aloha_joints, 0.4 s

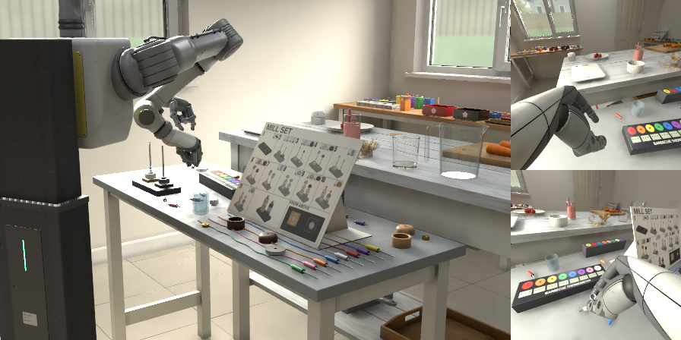R joints 100 24 -114 124 -113 95 34, 452 -130 116, 48 9 -88, 18 -98 0, 1, tips 16 38 134, 17 63 136, 7 47 73, -11 45 64. L joints 65 46 -62 97 79 -45 42, 699 31 192, -24 -44 -86, -88 48 0, 16, tips 15 -28 134, 16 -74 136, 6 -47 80, -11 -43 71. Torso joints 724. Base. Camera -1281 -1116 529, 89 39 -22, 40 -92 0
[1.130, 0.801, -1.081, 1.695, 1.372, -0.793, 0.739, 0.15, 0.015, -0.028, 0.134, 0.016, -0.074, 0.136, 0.006, -0.047, 0.080, -0.011, -0.043, 0.071, 1.747, 0.426, -1.998, 2.170, -1.974, 1.660, 0.589, 0.01, 0.016, 0.038, 0.134, 0.017, 0.063, 0.136, 0.007, 0.047, 0.073, -0.011, 0.045, 0.064, 0.724, 0.000, 0.000, 0.000]

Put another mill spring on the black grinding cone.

[1.138, 0.806, -1.096, 1.695, 1.376, -0.780, 0.742, 0.15, 0.015, -0.028, 0.134, 0.016, -0.073, 0.136, 0.006, -0.047, 0.080, -0.011, -0.043, 0.071, 1.872, 0.344, -1.832, 2.076, -1.780, 1.713, 0.502, 0.00, 0.017, 0.044, 0.133, 0.018, 0.057, 0.134, 0.007, 0.047, 0.073, -0.011, 0.044, 0.065, 0.725, 0.000, 0.000, 0.000]
